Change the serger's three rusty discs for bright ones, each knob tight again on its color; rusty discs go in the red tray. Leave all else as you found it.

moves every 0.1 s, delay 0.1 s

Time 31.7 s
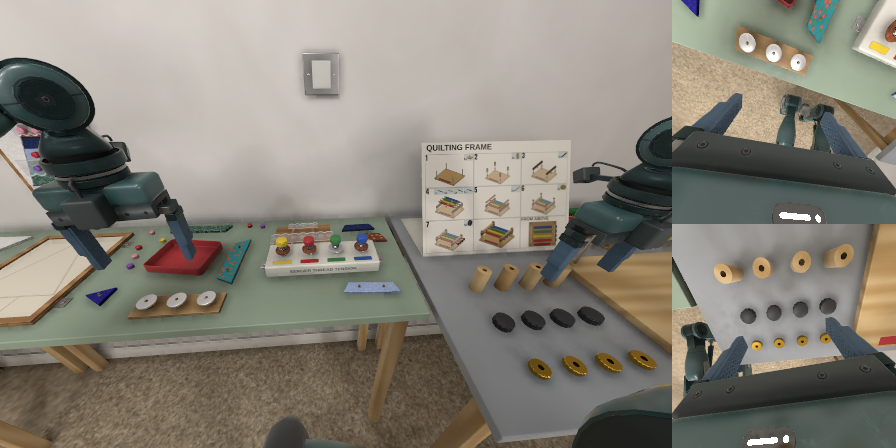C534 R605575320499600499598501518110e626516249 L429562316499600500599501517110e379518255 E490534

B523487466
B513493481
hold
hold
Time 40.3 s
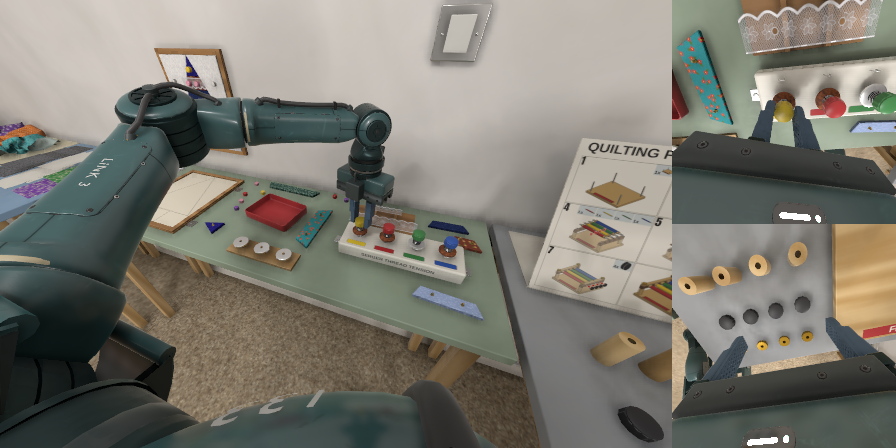C540 R636573255499600500594501465110e620514182 L516587355500600501584501445026e444526331 E521540

L500500498500444500500
L500500498499444500500e502492498
L500500498499445500500
L500500498500444500500
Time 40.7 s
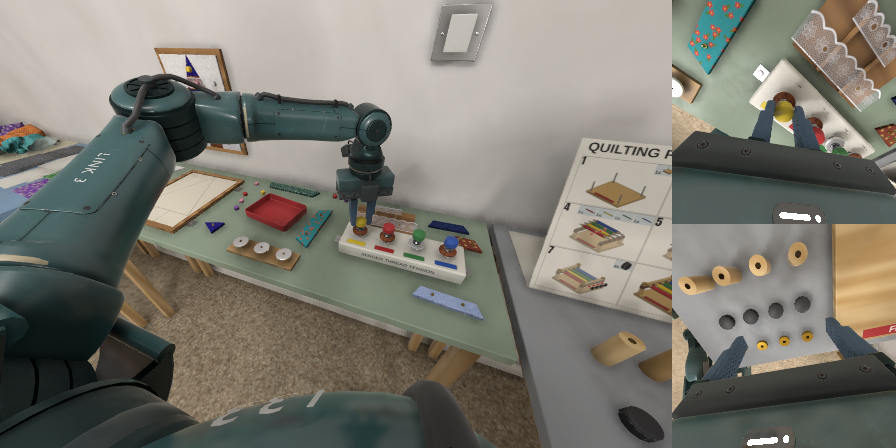C540 R636573255499600500594501465110e620514182 L516586355500600501597500524026e445523330 E521540

L501500498500444500500
L501500498499444500500e503492498
L501500499499444500500
L501500499500448500500
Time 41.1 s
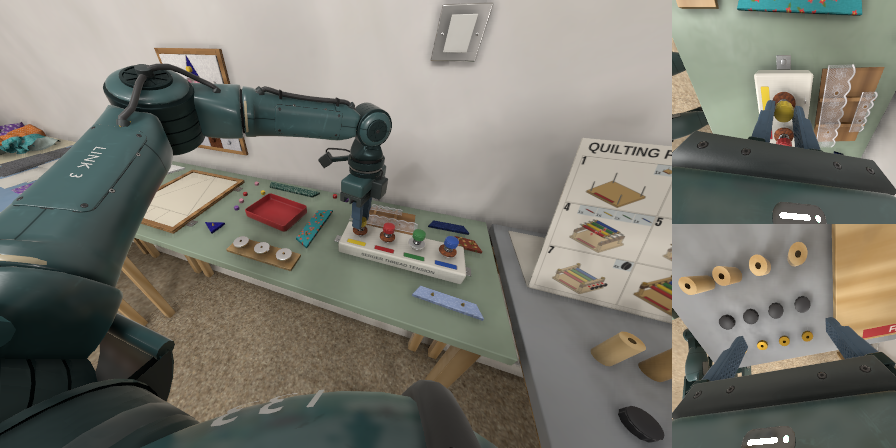C540 R637573255499600500594501465110e620514182 L515586355499600501547499588026e446521329 E521540

L501500499500467500500
L501500499500487500500
hold
hold
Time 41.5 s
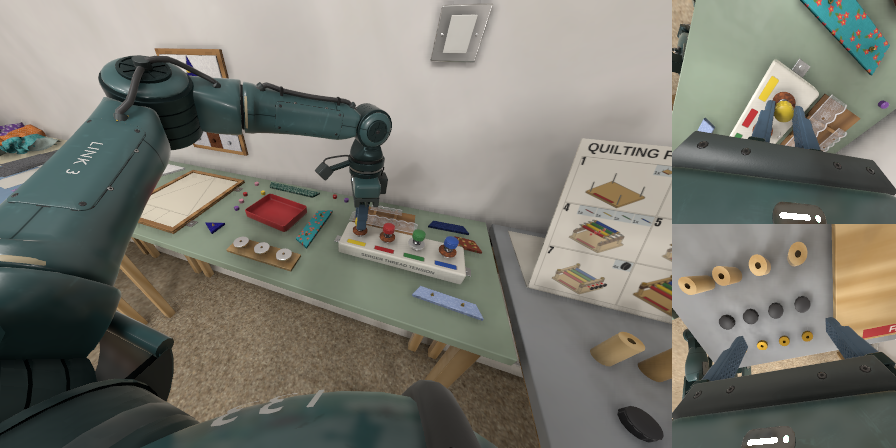C540 R636573255499600500594501465110e620514182 L515586355499600501498499600026e446519329 E521540

L501500499500524500510e501501500
L501501499500547500508
L501500499500557500500
L500500500500558500500e498506502
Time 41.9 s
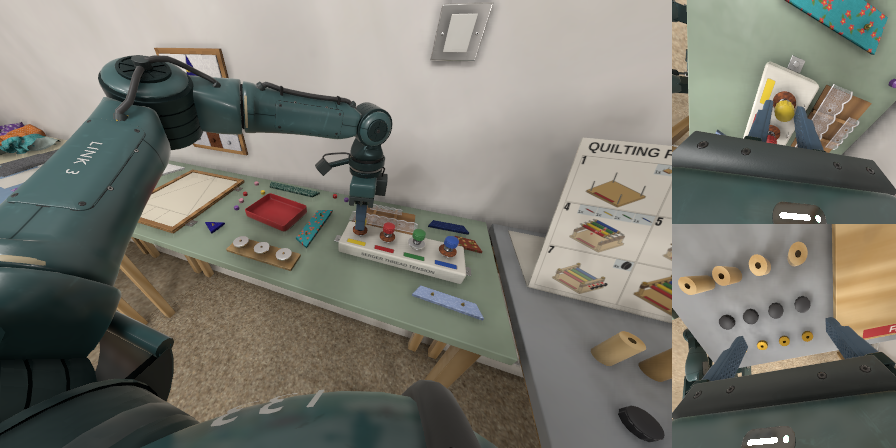C540 R636573255499600500594501465110e620514182 L516586354499600501530499595034e446520329 E521540

L500500501500556500500
L500500501500556500500
L500501500500557500500e499507502
L499500500500557500500
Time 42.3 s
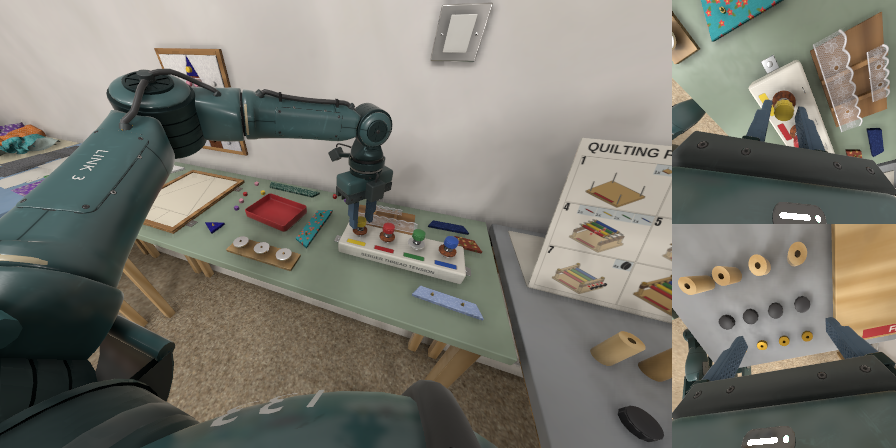C540 R636573255499600500594501465110e620514182 L516586354500600501591500541034e445523330 E521540

L500499500500556500500
L500500500500557500500e499504501
L500501500500556501500
L500500500500557501500
